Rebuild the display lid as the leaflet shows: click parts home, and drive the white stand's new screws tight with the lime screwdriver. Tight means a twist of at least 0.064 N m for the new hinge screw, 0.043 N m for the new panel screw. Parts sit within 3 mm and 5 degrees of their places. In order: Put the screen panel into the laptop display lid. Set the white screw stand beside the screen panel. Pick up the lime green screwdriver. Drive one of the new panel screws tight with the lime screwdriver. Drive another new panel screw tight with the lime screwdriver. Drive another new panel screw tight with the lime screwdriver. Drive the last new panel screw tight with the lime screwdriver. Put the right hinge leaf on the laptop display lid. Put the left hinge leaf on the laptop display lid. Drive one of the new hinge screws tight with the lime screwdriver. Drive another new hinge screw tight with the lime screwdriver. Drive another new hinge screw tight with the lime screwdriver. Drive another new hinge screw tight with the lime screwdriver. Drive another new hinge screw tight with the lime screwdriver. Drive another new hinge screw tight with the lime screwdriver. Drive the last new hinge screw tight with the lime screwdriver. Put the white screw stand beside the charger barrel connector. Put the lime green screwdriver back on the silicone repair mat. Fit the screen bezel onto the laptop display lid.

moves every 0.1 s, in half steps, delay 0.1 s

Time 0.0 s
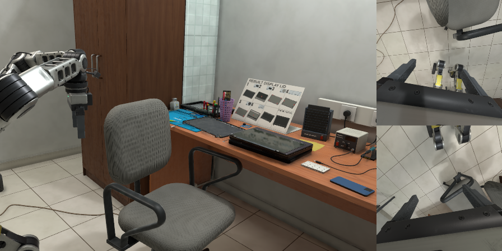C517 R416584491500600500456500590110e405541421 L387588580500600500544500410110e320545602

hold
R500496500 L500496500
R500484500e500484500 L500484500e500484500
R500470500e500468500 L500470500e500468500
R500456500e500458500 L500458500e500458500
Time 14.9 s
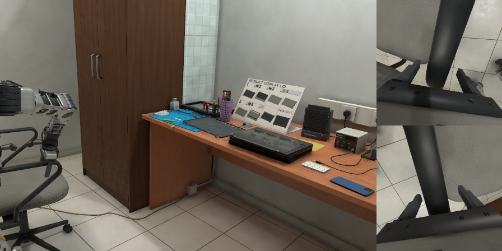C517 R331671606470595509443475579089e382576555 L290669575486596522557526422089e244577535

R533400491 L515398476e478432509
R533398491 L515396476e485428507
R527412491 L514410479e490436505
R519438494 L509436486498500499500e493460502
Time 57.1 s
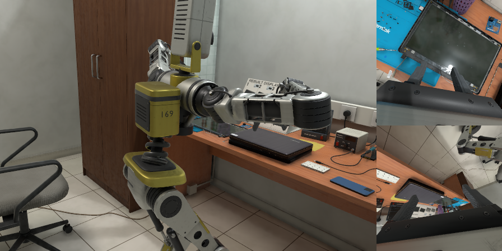C517 R581589541488582556402500478110e578545439 L526623705520589541588502452060e464529657

L511542523
L512546526
L513546524
L512540519
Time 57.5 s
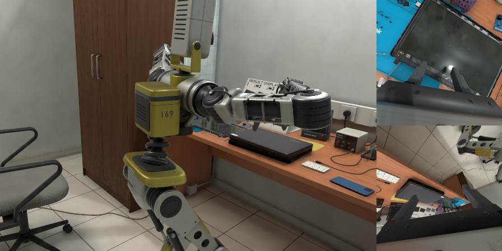C517 R581589541488582556402500478110e578545439 L528632710520589541588503452060e472535660

L507532515
L503522510
L501516503
L500510500
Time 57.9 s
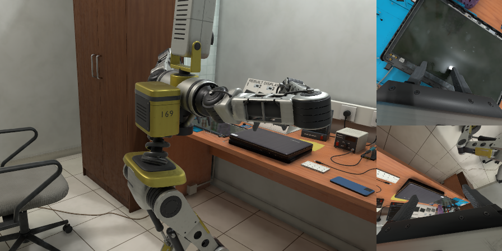C517 R581589541488582556402500478110e578545439 L529638712520589541588502452060e476538661

L500506500
hold
hold
hold
L500504500
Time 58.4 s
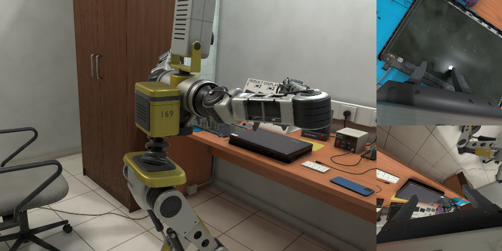C517 R581589541488582556402500478110e578545439 L529639712520589541588502452060e476539661

L500508500
L499512502
L497510503
L496512505
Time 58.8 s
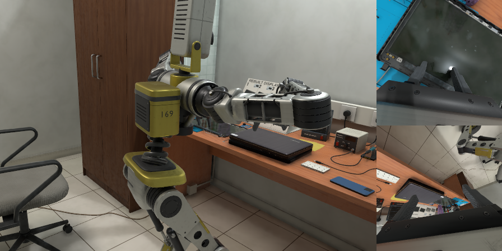C517 R581589540488582556402500478110e578545439 L530640712521589541587502452059e477539661

L494512506
L493512508
hold
hold
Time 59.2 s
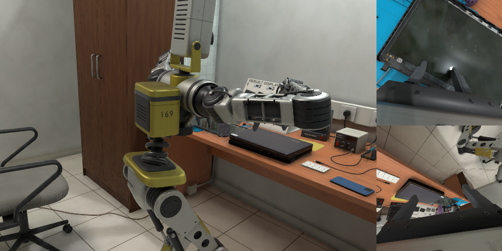C517 R581589540488582556402500478110e578545438 L529640713522589541587501451060e476540661

hold
hold
L494510506
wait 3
L494504504
L493496502
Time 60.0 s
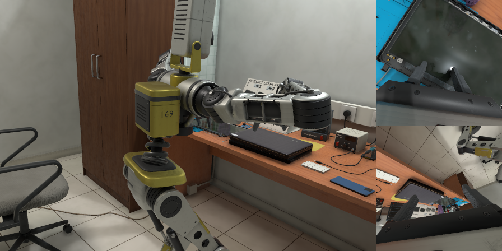C517 R581589540488582556402500478110e578545439 L529640713522589541587501451060e476540661

L491474490
L491448478501500503500
L488432468501500503500
L487432465501498503500
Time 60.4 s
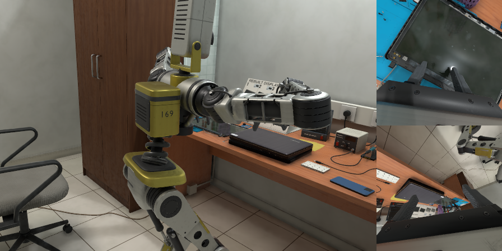C517 R581589541487582556402500478110e578545439 L527632710520589542587503452060e470533660

L489448472
L492468482
L496486492499500502500
hold
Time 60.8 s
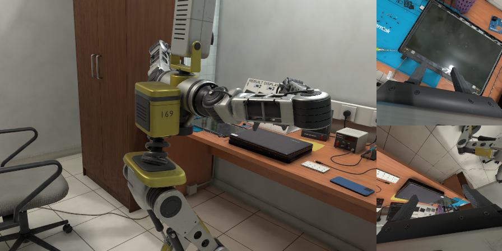C517 R581589541487582556402500478110e578545439 L525622705519589542588504452060e464528657

hold
hold
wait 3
L501508504
L505518510
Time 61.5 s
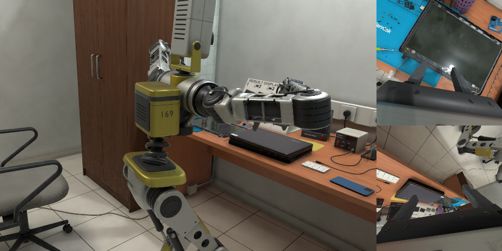C517 R581589541488582556402500478110e578545439 L525622705519589542588504452060e465528657

L509532516498500499500
L513542522
L515546524
L515544524501502498500
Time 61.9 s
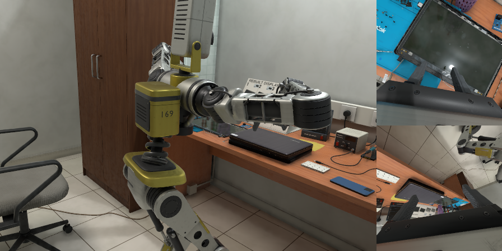C517 R581589541488582556402500478110e578545439 L527630709519589541588504452060e471534660

L510538519
L506530513501500498500
L504522506
L502514501
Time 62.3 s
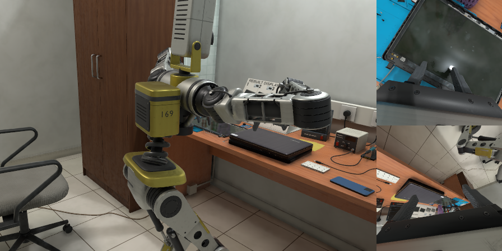C517 R581589541488582556402500478110e578545439 L529638712520589541588503452060e476538661

L500510500
L499506502
hold
hold
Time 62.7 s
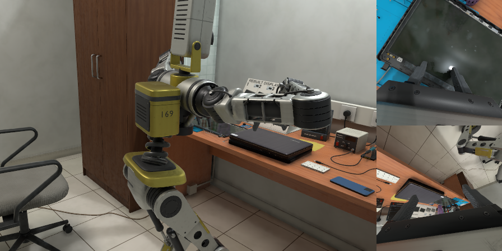C517 R581589541488582556402500478110e578545439 L529640713520589541588503452060e477539661

hold
L500502500
L500506500
L500510500
L499512502
L499512504
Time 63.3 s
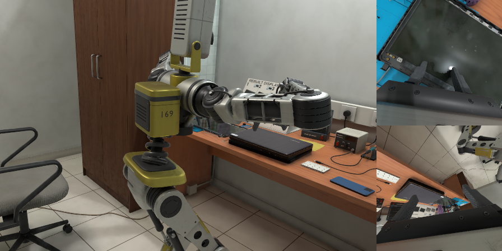C517 R581589540488582556402500478110e578545439 L529640713521589542588502452059e477539661

L498512506
L497512508
L497512509
hold
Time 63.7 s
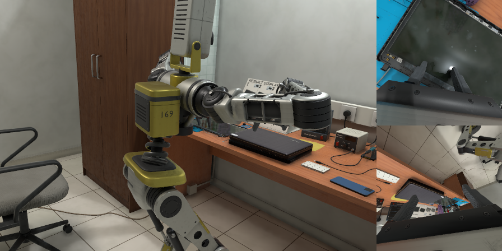C517 R581589540488582556402500478110e578545438 L529640713521589541587502451060e476540661

L497512509
hold
hold
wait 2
L495504507
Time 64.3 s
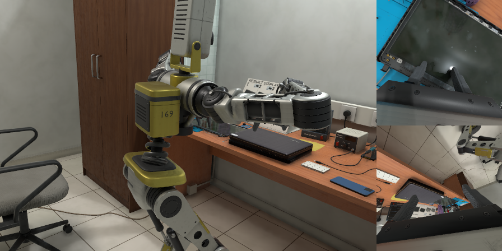C517 R581589540488582556402500478110e578545439 L530640713521589541587502451060e476540662

L495496502
L490474492
L490448479
L486432469
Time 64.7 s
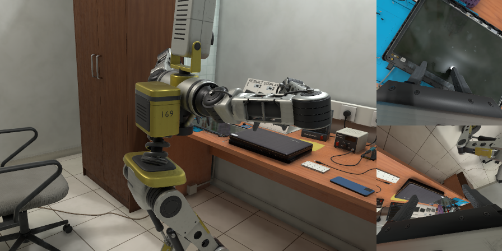C517 R581589541487582556402500478110e578545439 L528634711520589541588503452060e472536661

L485434465499498502500
L489448472
L492468482
L495486490
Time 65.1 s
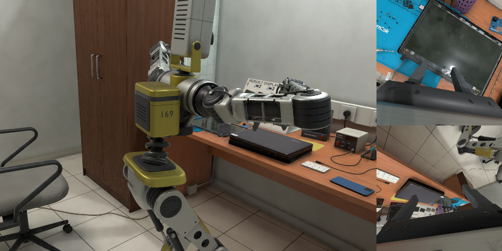C517 R581589541487582556402500478110e578545439 L525623705519589541588503452060e464529658

L499496497
hold
hold
hold
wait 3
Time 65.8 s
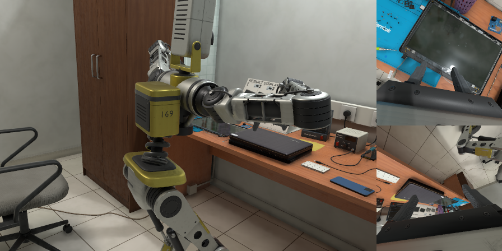C517 R581589541488582556402500478110e578545439 L525622705519589541588503452060e464529657

L503508503
L505518508
L509532516
L513540522502502501500
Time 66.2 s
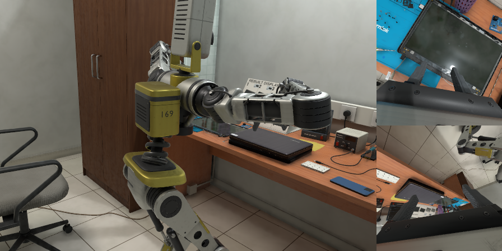C517 R581589541488582556402500478110e578545439 L526626707519589541588503453060e467531659

L515544524
L515542524501502498500
L510536519
L507528511
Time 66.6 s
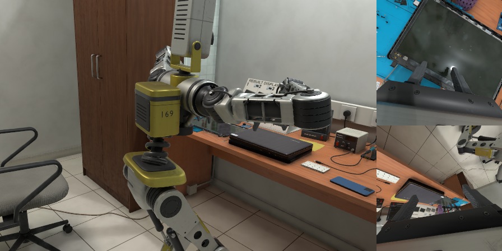C517 R581589541488582556402500478110e578545439 L529635712520589541587503451060e474537661

L504520506
L501514503
L498510499
L500506500
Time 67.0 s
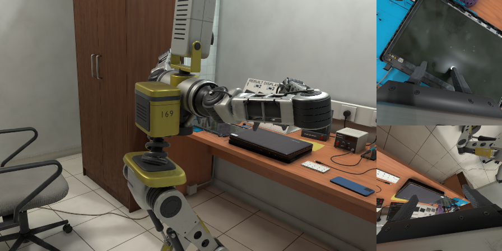C517 R581589541488582556402500478110e578545439 L530639712520589542587503451060e476539661

L500504500
hold
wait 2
L500504500
L500510500
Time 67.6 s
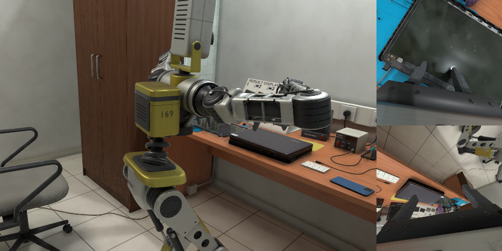C517 R581589541488582556402500478110e578545439 L530639712520589542587503451060e477539661

L499512502
L497514503
L496512505
L494512506
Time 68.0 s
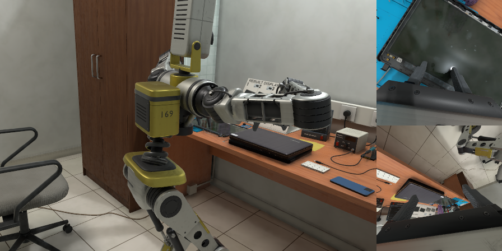C517 R581589540488582556402500478110e578545439 L530640713521588542587502451059e477540661

L493512508
L492512510
L492512510
L490512509
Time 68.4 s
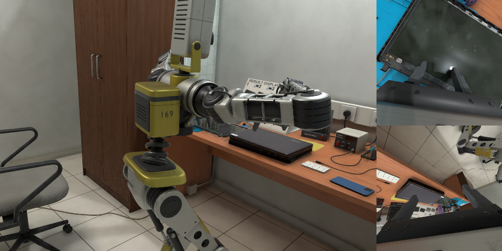C517 R581589540488582556402500478110e578545438 L529640713522589541587501450060e476540662

L490510509
hold
L493512508
hold
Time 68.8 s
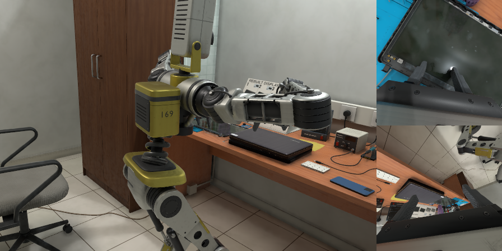C517 R581589540488582556402500478110e578545439 L529640713522589541587501451060e476540662

hold
L494504506
L494492506
L496462505
L502434501
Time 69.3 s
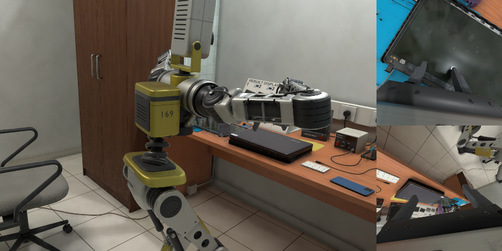C517 R581589541487582556402500478110e578545439 L528636714520589541587503451060e474538661

L501438498
L500456500
L500478500
hold
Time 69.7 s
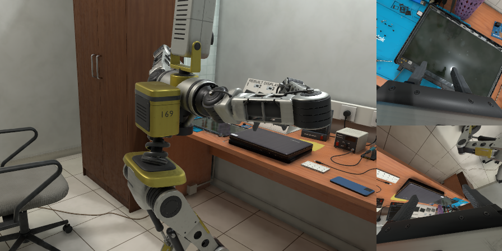C517 R581589541488582556402500478110e578545439 L528626714520589542587503451060e469534660

L500500500
hold
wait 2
L500488500
L499472497498498499500
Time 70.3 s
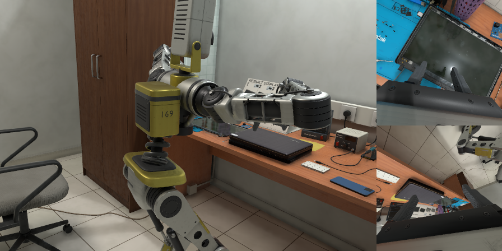C517 R581589541487582556402500478110e578545439 L528625714520589542587503451060e469533660

L494450483492488497500
L486432463482474496500
L476426436472454494500
L468426414464438493500
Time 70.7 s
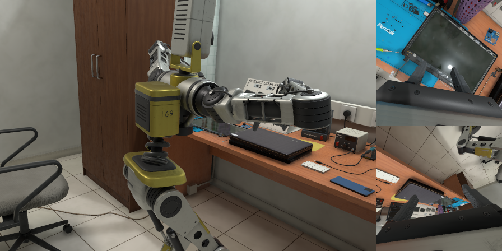C517 R581589541487582556402500478110e578545439 L526612706516593534595495469060e461527656

L462428401459428496500
L459432396458422500500
L460436398463424503500
L465442409468432505500
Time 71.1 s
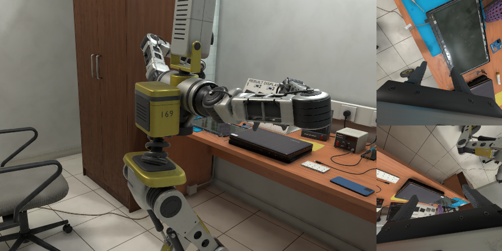C517 R581589541487582556402500478110e578545439 L517597685505599512597492525060e453519650

L473458435476450506500
L483474460483468505500
L492490480490484503500
hold
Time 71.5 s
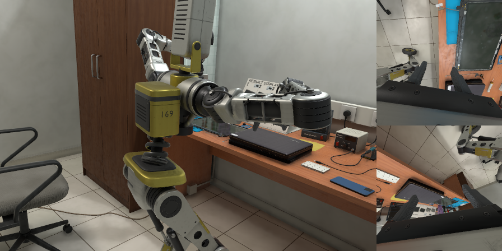C517 R581589541487582556402500478110e578545439 L513591675501600500587499550060e450515646

L500500500
hold
hold
B500500495
B501500486
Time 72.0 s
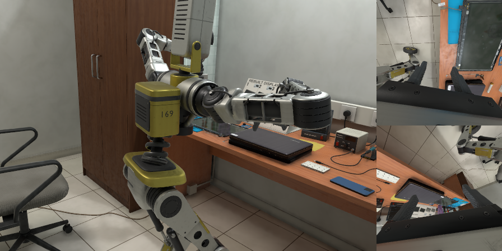C517 R581589541488582556402500478110e578545438 L513591675500600500587500550060e451515647

B502500476
L503500499 B504500467
B505500458
R501500498 B506500449
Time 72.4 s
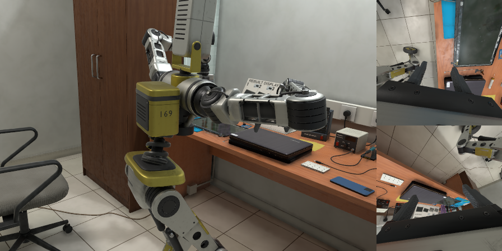C517 R582589534492582557401500486110e570545431 L526591673500600500590500543060e463515651

B506499441
L501500498500502500500 B507499435
L503500499 B507500430
B508500425
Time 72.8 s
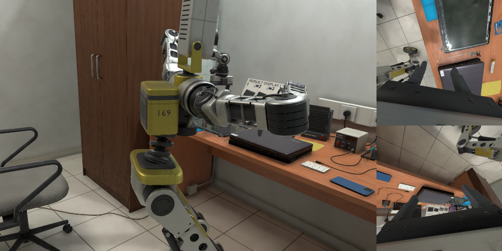C517 R583589518503582557400500505110e551546418 L553591665500600500597500525060e489515655

B508499422
B508499420
B508499419
B509500420
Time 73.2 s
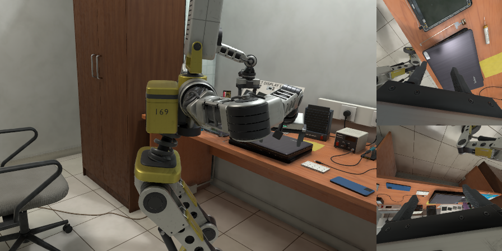C517 R580589498516582555404500528110e524546409 L586591648500600500600500501060e521515653

B509500422
B508499425
B507499428
B507499434
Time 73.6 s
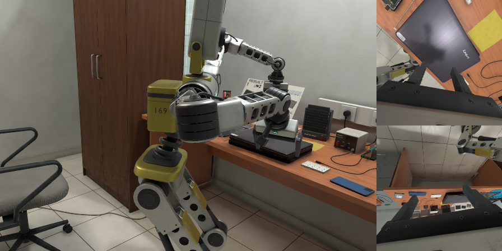C517 R572589479528582550413500549110e498546405 L613591624500600500598500478060e550515644

B506500440
B505500448
B505500456
L499500502 B504500465
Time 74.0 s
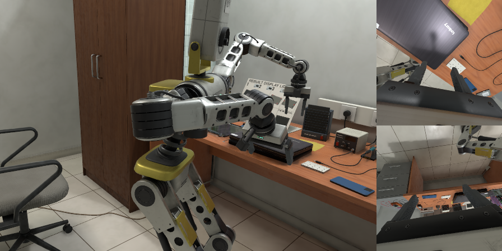C517 R564589467536582544423500564110e479546407 L628591602500600500592500462060e569515634

L499500502 B503500474
B501500484
R501500503 L497500501500498500500 B501500493
L499500502
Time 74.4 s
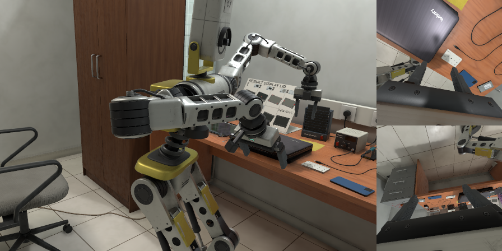C517 R560589462539582541428500569110e473545408 L634591593500600500589500455060e575515630

hold
hold
hold
hold
L500494500500498500526
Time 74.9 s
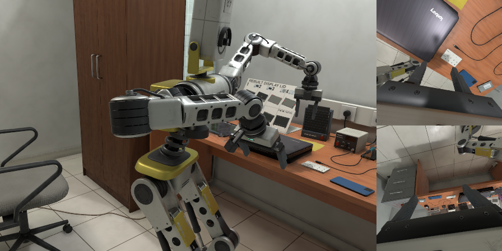C517 R560589463539582541428500569110e474545408 L634591593500600500590500456060e575515630

L501488498498494499500
L506498494494480498500
L513518488491462497500
L518548479482440496500
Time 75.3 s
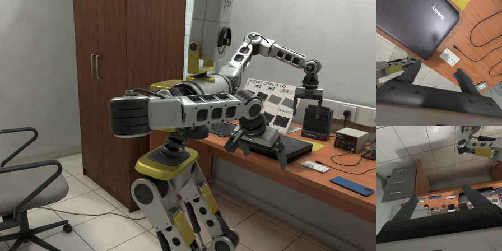C517 R560589463539582541428500569110e474545408 L635591592502600496595497470086e575515630

L523576472476422496500
L528600470472410496500
L528610470468406499500e539530491
L525602473470416502500e538530488
